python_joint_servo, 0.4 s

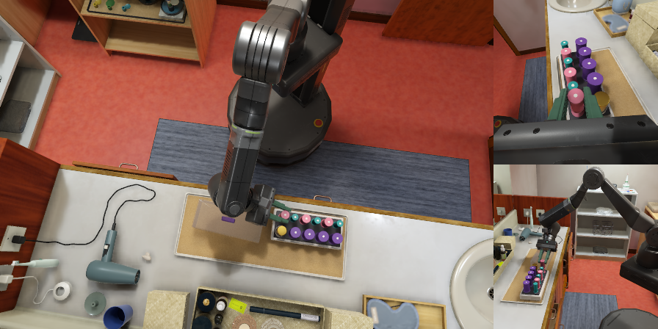R joints -32 61 66 61 70 59, 462 426 112, -43 70 -57, 85 53 0, 25. Torso joints 404. Camera 621 437 1073, -18 -21 -96, -74 67 0
arm.servo_j([-0.559, 1.073, 1.144, 1.058, 1.219, 1.029])
arm.gripper.move(0.025)
torso.move(0.404)

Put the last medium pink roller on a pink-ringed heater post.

arm.servo_j([-0.557, 1.115, 1.137, 1.069, 1.203, 0.995])
arm.gripper.move(0.021)
